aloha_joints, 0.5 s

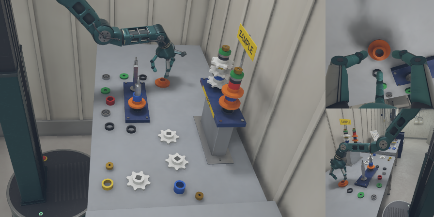R joints -9 29 61 18 -54 151, 590 112 78, -1 0 -100, -84 -54 1, 67, tips 0 -42 152, 36 21 152, -36 21 153. Torso joints 792. Base. Camera 158 -1297 995, 24 75 -62, 97 -24 9
[-0.164, 0.509, 1.060, 0.314, -0.949, 2.639, 0.45, 0.000, -0.042, 0.152, 0.036, 0.021, 0.152, -0.036, 0.021, 0.153, 0.792, 0.000, 0.000, 0.000]

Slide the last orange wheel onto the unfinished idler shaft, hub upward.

[-0.166, 0.519, 1.005, 0.330, -0.899, 2.617, 0.41, 0.000, -0.037, 0.152, 0.032, 0.019, 0.152, -0.031, 0.018, 0.153, 0.791, 0.000, 0.000, 0.000]
